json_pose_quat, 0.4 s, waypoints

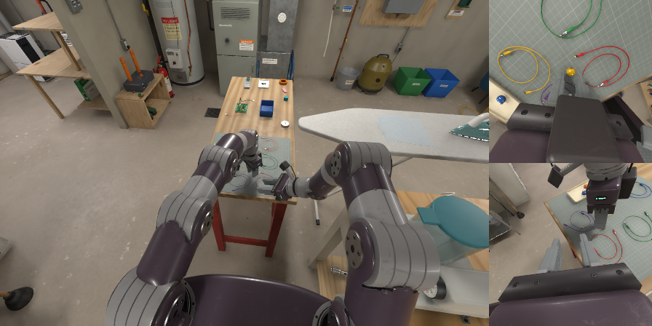R 508 -3 106, 33 76 -56, 92 -40 1, 36. L 630 49 34, 9 -10 -99, -72 -69 1, 24. Camera 22 9 792, 65 8 -75, 13 -99 0
{"right": {"position": [0.508, -0.003, 0.106], "rotation": [0.254, -0.737, -0.486, -0.394], "gripper": 0.036}, "left": {"position": [0.630, 0.049, 0.034], "rotation": [0.028, 0.918, -0.391, 0.059], "gripper": 0.024}}

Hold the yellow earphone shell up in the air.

{"left": {"position": [0.629, 0.050, 0.014], "rotation": [0.028, 0.918, -0.391, 0.060]}}
